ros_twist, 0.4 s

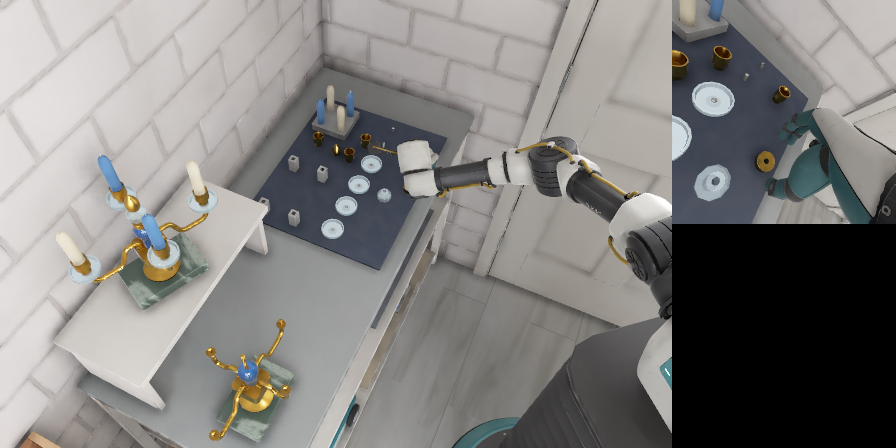R 169 -774 63, 0 1 -100, -58 -82 -1, 56, tips 15 11 124, 24 82 125, 6 82 125, -10 40 66, -21 39 59. Base. Camera 626 144 1272, -15 -56 -82, -96 27 -1

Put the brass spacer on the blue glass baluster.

twist: {linear: {x: -0.003, y: -0.005, z: -0.014}, angular: {x: -0.01, y: 0.00, z: -0.01}}
gripper: {position: 0.056}
thumb: {thumb_x: 0.000, thumb_y: 0.000, thumb_z: 0.000}
index: {index_x: 0.000, index_y: 0.000, index_z: 0.000}
middle: {middle_x: 0.000, middle_y: 0.000, middle_z: 0.000}
ring: {ring_x: 0.000, ring_y: 0.000, ring_z: 0.000}
little: {little_x: 0.000, little_y: 0.000, little_z: 0.000}
cmd_vel: {linear: {x: 0.000, y: 0.000}, angular: {z: 0.000}}
